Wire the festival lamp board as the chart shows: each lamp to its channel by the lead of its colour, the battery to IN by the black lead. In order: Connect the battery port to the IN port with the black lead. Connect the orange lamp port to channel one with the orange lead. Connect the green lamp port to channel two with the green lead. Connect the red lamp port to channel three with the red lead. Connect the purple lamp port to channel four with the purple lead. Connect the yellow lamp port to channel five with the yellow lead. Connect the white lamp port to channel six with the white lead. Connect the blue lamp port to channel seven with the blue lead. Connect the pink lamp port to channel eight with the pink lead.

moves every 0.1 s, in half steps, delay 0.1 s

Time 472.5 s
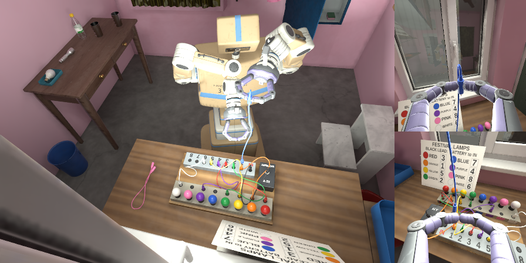C553 R517703383502554416400500498001t500489628i500507628e469645457 L521621363451507413413500549005t500512630i500490630e586644461

Rt500509494i500487491
Rt500516489i500477482
Rt500515489i500479483
Rt500510494i500484489
Rt500506497i500489493
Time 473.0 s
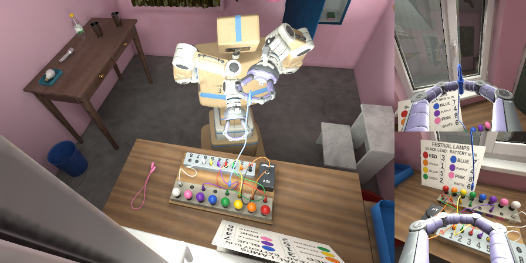C553 R517703383502555416400500498000t500493626i500504626e469645456 L521621362451507413413500549005t500512630i500490630e586644460

Rt500502499i500494497
Rt500498501i500501500
Rt500495503i500506503
hold
Rt500498501i500503501
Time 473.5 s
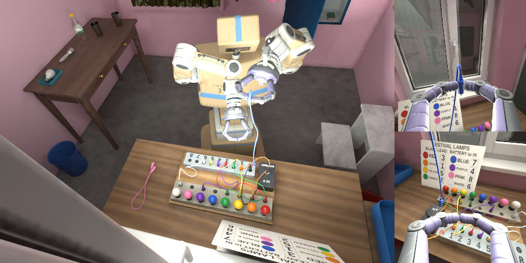C553 R518703383502555416400500498002t500489629i500508629e469645456 L521621362451507413413500549005t500512630i500490630e586644460

Rt500507495i500489493
Rt500515489i500478483
Rt500517489i500477482
Rt500511494i500483488
Rt500507496i500488492
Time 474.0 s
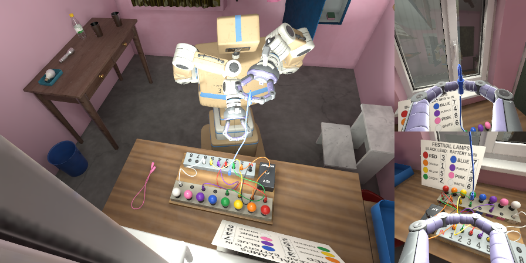C553 R518703383502555416400500498000t500493626i500504626e469645456 L521621362451507413413500549005t500512630i500490630e586644460

Rt500503498i500493495
Rt500499500i500499499
Rt500495503i500505503
hold
hold
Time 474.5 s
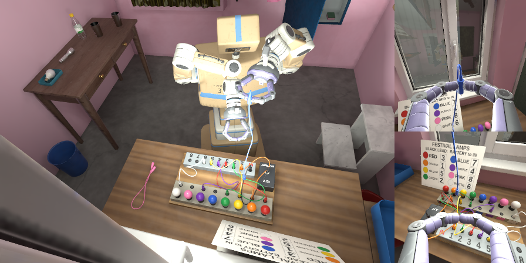C553 R518703383502555416400500498001t500489628i500507628e469645456 L521621362451507413413500549005t500512630i500490630e586644460

Rt500506496i500491494
Rt500514490i500480484
Rt500517488i500476481
Rt500512493i500482487 Lt500491495i500514492
Rt500507496i500487492
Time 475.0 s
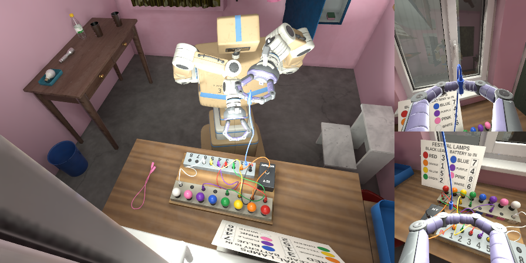C553 R518703383502555416400500498000t500493626i500504627e469645456 L521621362451507413413500549005t500512630i500490630e586644460

Rt500503498i500492495
Rt500499500i500498499
Rt500495502i500504502
Ri500506502
Ri500505502
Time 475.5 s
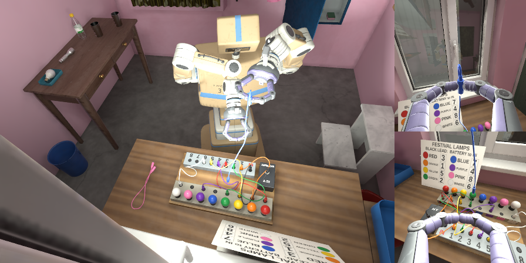C553 R518703383502555416400500498000t500490628i500505628e469645456 L521621362451507413413500549005t500512630i500490631e586644460

Rt500505497i500493496
Rt500513492i500481487
Rt500517489i500476481
Ri500481484
Rt500510494i500485489
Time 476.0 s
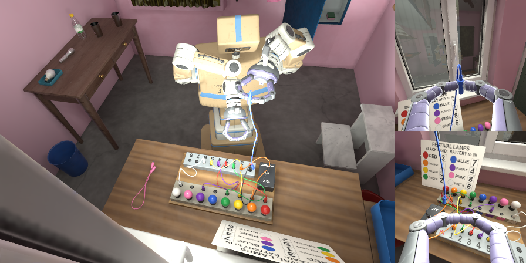C553 R518703383502555416400500498000t500493626i500504626e469645456 L521621362451507413413500549005t500512630i500490631e586644460

Rt500505497i500489493
Rt500501499i500495497
Rt500497501i500501500
Rt500495503i500506503
hold
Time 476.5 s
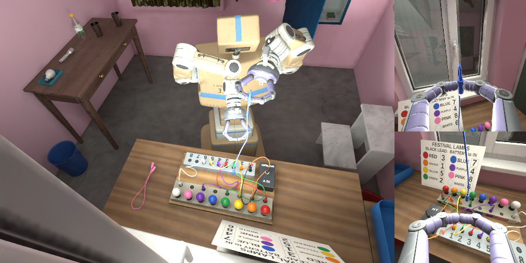C553 R518703383502555416400500498000t500490627i500506627e469645456 L521621362451507413413500549005t500512630i500490631e586644460

Rt500501500i500499500
Rt500510493i500485490
Rt500517488i500476481
Rt500514490i500480484
Rt500509495i500486490
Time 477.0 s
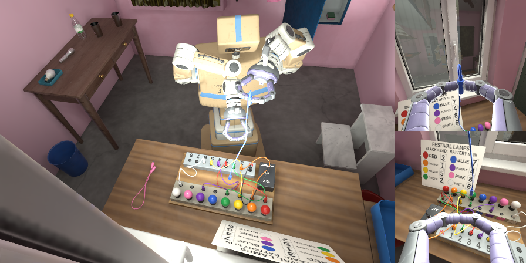C553 R518703383502555416400500498000t500493626i500504626e469645456 L521621362451507413413500549005t500512630i500490631e586644460

Rt500505497i500491494
Rt500501500i500496498
Rt500497501i500502501
Rt500495502i500505502
Ri500505502
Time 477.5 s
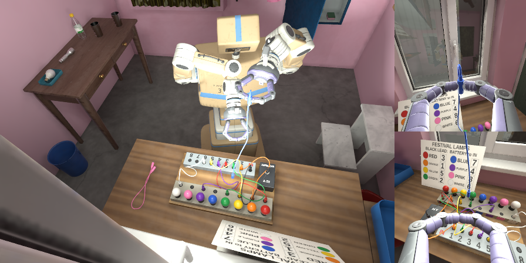C553 R518703383502555416400500498000t500491627i500505627e469645456 L521621362451507413413500549005t500512630i500490631e586644460

Rt500501500i500498499
Rt500510494i500486491
Rt500517489i500477482
Rt500515490i500479484
Rt500510494i500485489
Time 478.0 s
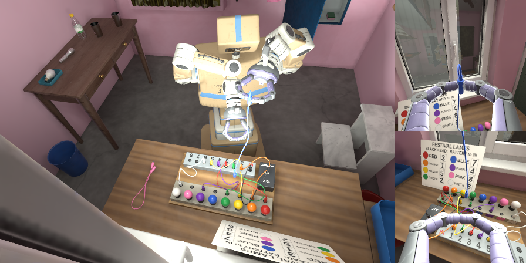C553 R518703383502555416400500498000t500493626i500504626e469645456 L521621362451507413413500549005t500512630i500490631e586644460

Rt500505497i500490493
Rt500501499i500495497
Rt500497501i500501500
Rt500495502i500505502
Rt500496502
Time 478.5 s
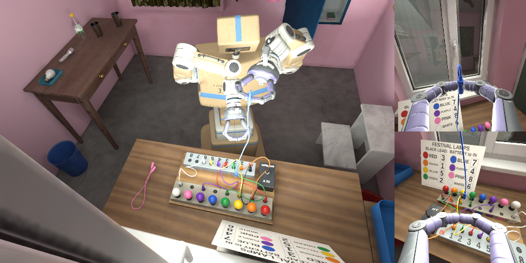C553 R518703383502555416400500498000t500490627i500505627e469645456 L521621362451507413413500549005t500512630i500490631e586644460

Rt500499500i500501500
Rt500509495i500488492
Rt500517489i500478483
Rt500516489i500479483
Rt500510494i500484489
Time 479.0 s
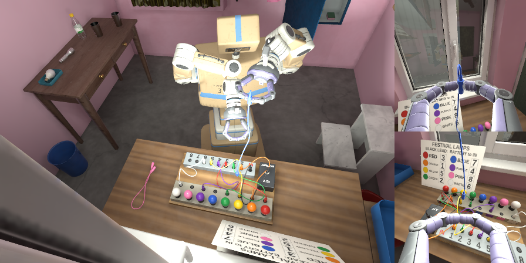C553 R518703383502555416400500498000t500493626i500504626e469645456 L521621362451507413413500549005t500512630i500490631e586644460

Rt500506497i500489493
Rt500502499i500494497
Rt500498501i500499500
Rt500494503i500505503
Rt500495502
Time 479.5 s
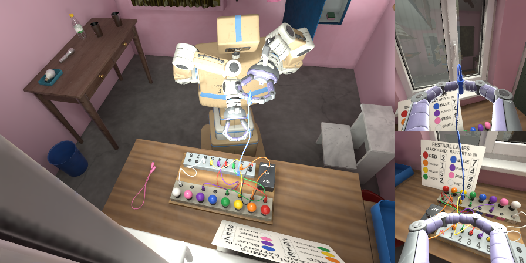C553 R518703383502555416400500498000t500490628i500505627e469645456 L521621362451507413413500549005t500512630i500490631e586644460

Rt500497501
Rt500504497i500495496
Rt500513492i500483487
Rt500518488i500475480
Rt500514491i500481485
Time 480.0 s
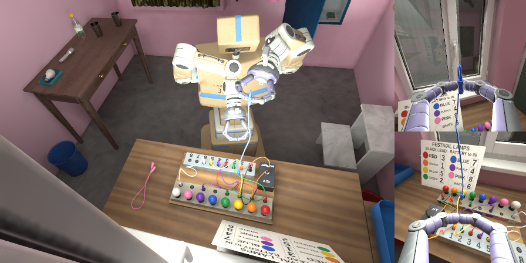C553 R518703383502555416400500498000t500492626i500504626e469645456 L521621362451507413413500549005t500512630i500490631e586644460

Rt500509495i500485490
Rt500505497i500490494
Rt500501499i500496497
Rt500497502i500502501
Rt500495503i500505503
R500498500t500495502i500505503
R499504489t500495501i500506502
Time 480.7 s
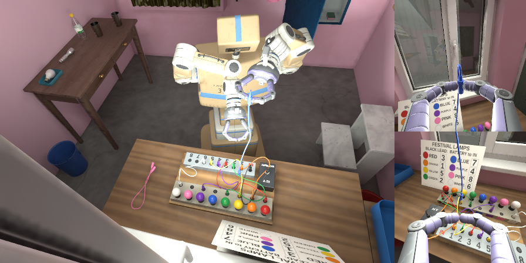C553 R518703383502555416400500498001t500489628i500507628e469645456 L521621362451507413413500549005t500512630i500490631e586644460

R498514475t500491501i500511502
R499532448t500488501i500515501
R501546426
R498552415t500495500
R497550417t500499500i500502500
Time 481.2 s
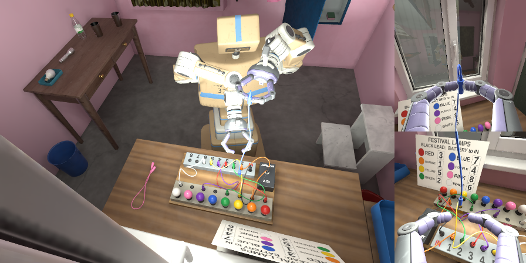C553 R517711370501555416400500498029t500476630i500522630e471651450 L521621362451507413413500549005t500512630i500490631e586644460

R500540432t500501500
R501528451
R500516471
R500508485
R499502496t500501500i500499500
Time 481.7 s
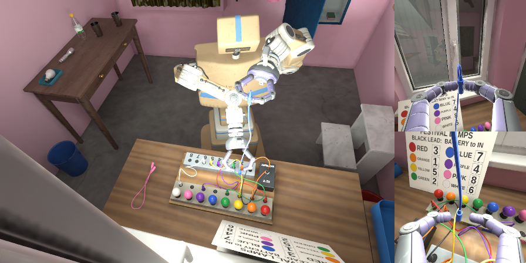C553 R517719356502555416400500498030t500476630i500523630e473661442 L521621362451507413413500549005t500512630i500490631e587644461

hold
R499498502
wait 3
R504500501t500504500i500495500
R507504498
Rt500504500
